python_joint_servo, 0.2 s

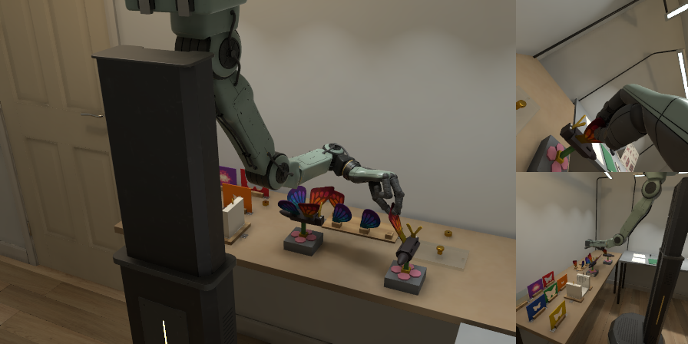R joints 10 23 59 -76 -98 79, 521 -321 199, -43 -54 -73, 1 -81 59, 0, tips 19 47 148, 30 62 150, 8 63 149, -14 51 67. Torso joints 830. Base. Camera -949 -669 1015, 80 43 -42, 46 -89 -4
arm.servo_j([0.179, 0.406, 1.024, -1.318, -1.702, 1.382])
arm.gripper.move(0.000)
arm.move_thumb(0.019, 0.047, 0.148)
arm.move_index(0.030, 0.062, 0.150)
arm.move_middle(0.008, 0.063, 0.149)
arm.move_ring(-0.014, 0.051, 0.067)
torso.move(0.830)
base.move(0.000, 0.000, 0.000)

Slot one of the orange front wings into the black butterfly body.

arm.servo_j([0.191, 0.408, 1.026, -1.303, -1.682, 1.348])
arm.move_thumb(0.023, 0.071, 0.138)
arm.move_index(0.027, 0.048, 0.144)
arm.move_middle(0.006, 0.053, 0.143)
